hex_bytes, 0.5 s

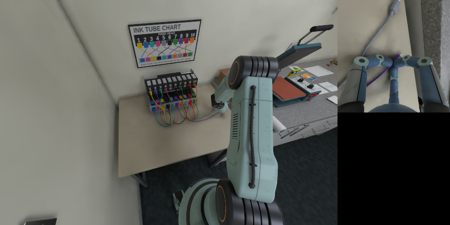R 420 699 583, 50 79 36, 82 -31 -48, 6, tips 0 -12 132, 8 5 131, -9 6 132. Base. Head -14 52. Camera 1556, 0 78 62, 100 0 0

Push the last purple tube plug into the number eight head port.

8358247B3800800800FFF800800800810809805800800800800800800800800
